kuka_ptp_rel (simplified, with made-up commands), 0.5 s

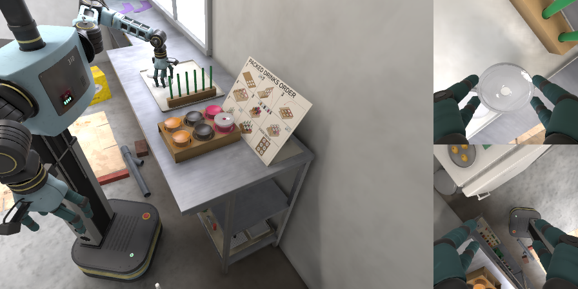R joints 128 102 -101 126 -80 115 21, 308 -412 1188, 0 0 -100, -100 -9 0, 84, tips 18 -50 132, 19 50 131, -19 50 131, -19 -50 131. L joints 82 121 -105 120 -97 69 -100, 237 515 976, 1 0 -100, -16 -99 0, 76, tips 19 46 131, 19 -47 131, -19 -48 131, -19 47 131. Torso joints 810. Base. Camera 673 -648 1698, -9 71 -70, 99 14 1

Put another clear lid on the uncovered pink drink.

R: PTP_REL {A1 1.17, A2 0.22, A3 -1.49, A4 0.13, A5 -0.44, A6 -0.09, A7 -0.05}
L: PTP_REL {A1 4.20, A2 -5.85, A3 14.65, A4 2.36, A5 7.25, A6 16.60, A7 7.99}
L: GRIP(61.0)
SET_torso({t1 2.3})
